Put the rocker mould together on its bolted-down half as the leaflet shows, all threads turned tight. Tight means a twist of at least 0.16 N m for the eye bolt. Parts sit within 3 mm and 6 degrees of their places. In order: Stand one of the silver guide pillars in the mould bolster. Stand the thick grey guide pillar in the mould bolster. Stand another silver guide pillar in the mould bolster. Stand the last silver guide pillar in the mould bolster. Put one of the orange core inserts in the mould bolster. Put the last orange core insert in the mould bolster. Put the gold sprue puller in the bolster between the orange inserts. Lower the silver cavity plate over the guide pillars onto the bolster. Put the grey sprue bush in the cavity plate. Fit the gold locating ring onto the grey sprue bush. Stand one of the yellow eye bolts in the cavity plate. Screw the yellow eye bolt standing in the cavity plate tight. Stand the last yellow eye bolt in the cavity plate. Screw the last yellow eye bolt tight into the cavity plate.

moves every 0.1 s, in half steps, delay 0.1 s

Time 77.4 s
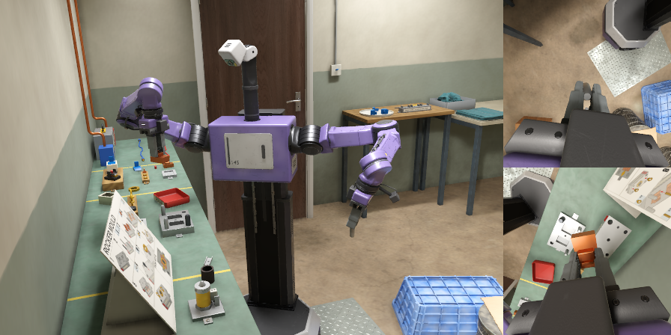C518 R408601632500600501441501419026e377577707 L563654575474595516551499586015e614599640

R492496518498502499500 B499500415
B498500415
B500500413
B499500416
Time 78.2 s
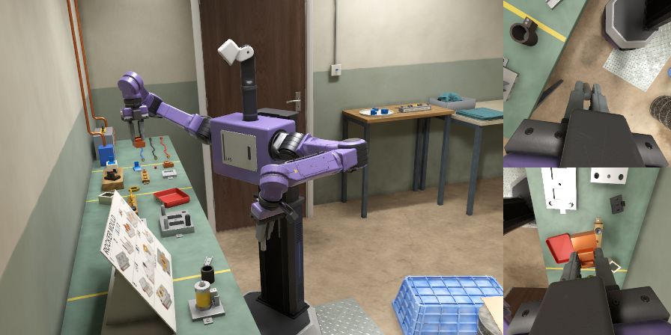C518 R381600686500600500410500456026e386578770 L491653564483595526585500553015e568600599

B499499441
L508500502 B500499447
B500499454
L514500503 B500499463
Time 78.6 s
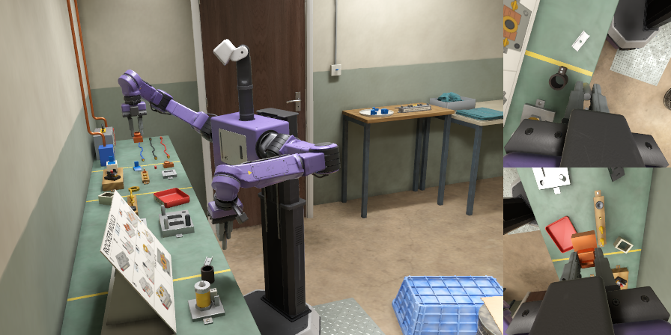C518 R375601708501600500404501472026e396578788 L464653568489595529593500537015e548600590

R504496502 B500499472
B500499482
R493504493 L499504496 B499499490
R501500494500498500500
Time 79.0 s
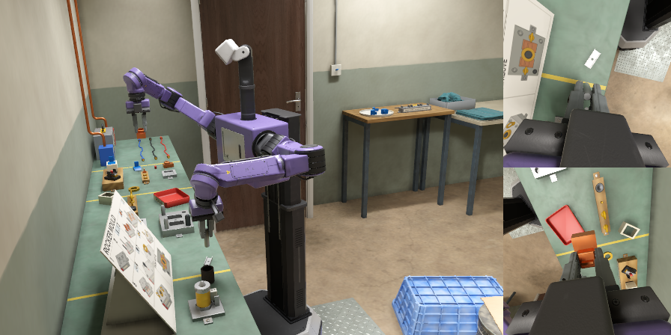C518 R376601718500600499402500479026e399578793 L454653572490595529595500530015e540600587

hold
hold
hold
hold
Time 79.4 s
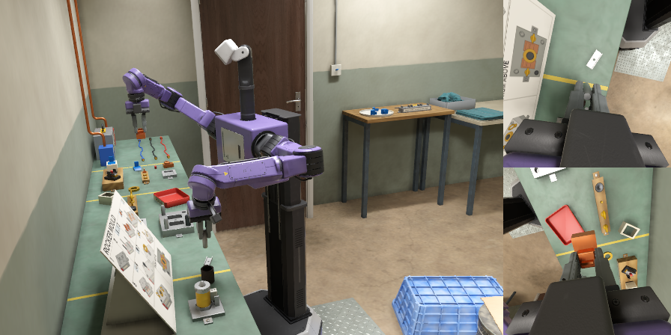C518 R376601718500600500402500479026e400578794 L454653572490595530595500530015e539600587

hold
hold
R507496503
hold
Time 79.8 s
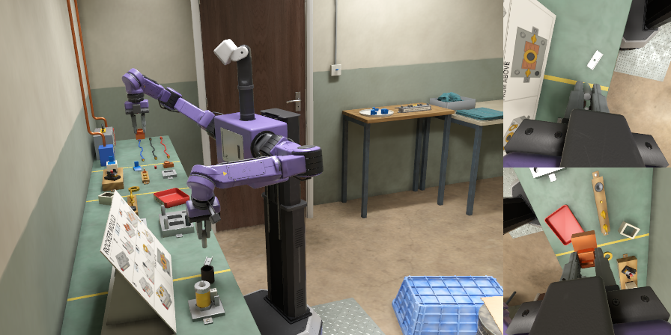C518 R376601718500600500402500479026e400578794 L454653572491595530595500530015e539600587

hold
hold
L504500501
hold
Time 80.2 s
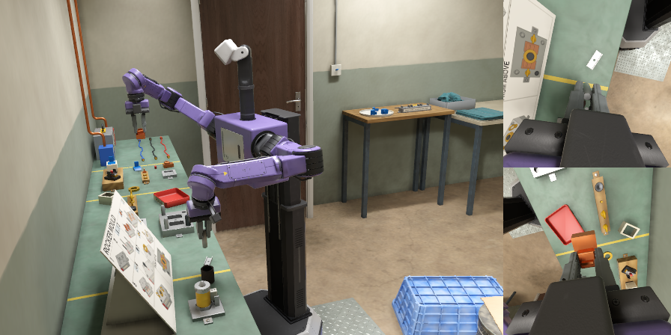C518 R375601718500600500402500479026e400578794 L453653572491595530595500530015e539600587

R505502503500498500500 L504500509 B500500500
R503510504500494500500 L498500525
R501522506500484500500 L488498549
R499534508500472500500 L478496581
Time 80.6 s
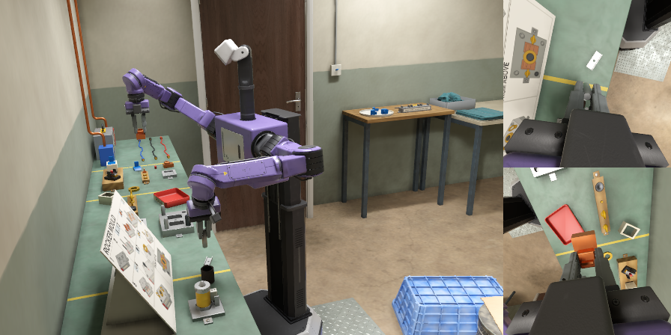C518 R376602718500600500403500477026e400579794 L453653574491595529595500530015e539600587

R498542511500462500500 L471496609
R496548513500456500500 L466496630
R496552513500454500500 L464496637500502502500
R498552511500454500500 L462496641
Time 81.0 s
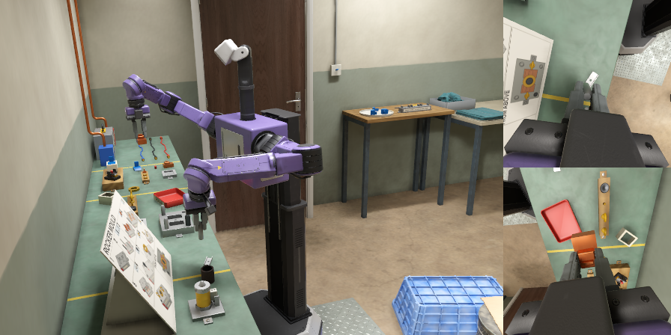C518 R375609719500600500410500457026e398585796 L447652591491595529595500530015e537597587

R498552511500454500500 L462496641
R498552511500452500500e486548502 L462496641e429446501
R498552511498452500500 L462496641e418446505
R498552511498452500500 L462498641502502500500
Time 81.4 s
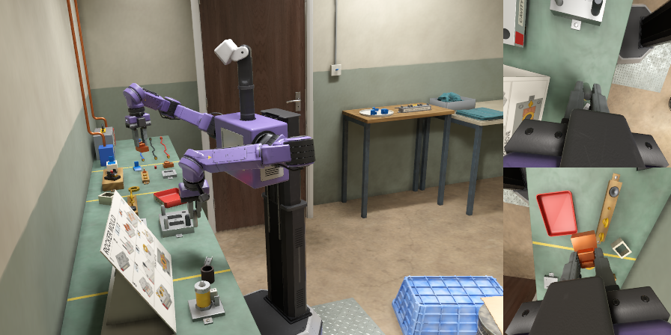C518 R374618721500600500425500434026e396593798 L440652614491595529596500529015e529588587

R498552511500452500500 L460498641
R498552511500452500500 L460498641
R498552511500452500500 L460496641
R498552511500452500500 L460496641e385450541
